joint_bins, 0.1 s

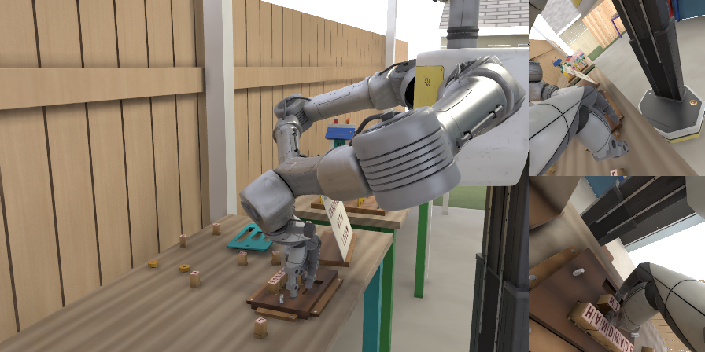R joints 64 47 -94 120 100 -39 -96, 403 -31 45, 17 39 -91, -92 40 0, 7, tips 16 33 134, 17 65 135, 7 48 68, -11 46 60. L joints 53 70 -73 130 102 -55 -62, 407 197 113, 0 0 -100, 51 86 0, 25, tips 14 -22 134, 16 -80 136, 7 -47 80, -11 -44 71. Torso joints 840. Base. Camera 448 1145 543, 3 -98 -21, -100 -3 -1

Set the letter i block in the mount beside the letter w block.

128 128 128 128 128 128 128 20 128 128 128 128 130 128 128 128 128 128 128 128 128 128 128 128 128 128 128 61 128 128 128 128 128 128 128 128 128 128 128 128 128 128 128 128
